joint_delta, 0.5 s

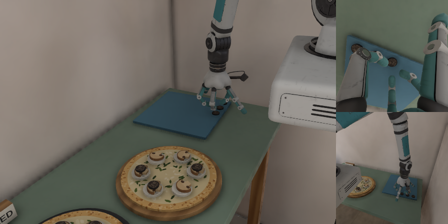R joints 39 52 110 0 17 -98, 418 -292 44, 0 0 -100, 52 85 0, 36, tips 0 -27 132, 111 -36 131, 15 21 132, -15 21 132, -113 -36 129. Torso joints 859. Base. Camera 107 694 574, 41 -78 -47, -89 -44 -5

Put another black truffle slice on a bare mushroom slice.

R497548474501478503500t500500500i502499498m500500500r500500500l500500500
